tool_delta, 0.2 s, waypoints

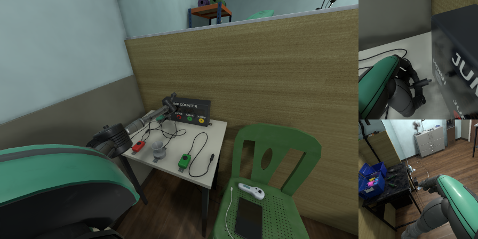R 585 45 -187, 69 59 43, 55 -4 -83, 96, tips 15 -12 123, 21 106 124, 4 106 125, -13 107 122, -28 104 102. L -136 464 727, 18 89 42, 92 -1 -39, 1, tips 17 -36 106, 18 -58 108, 7 -45 63, -10 -42 56, -22 -41 51. Base. Head 42 27. Camera 499, -5 54 84, 100 10 0

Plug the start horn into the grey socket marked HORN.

R500500500 L502501500500500500499t503477484i505523483m500500500r500500500l501501501 B500500500
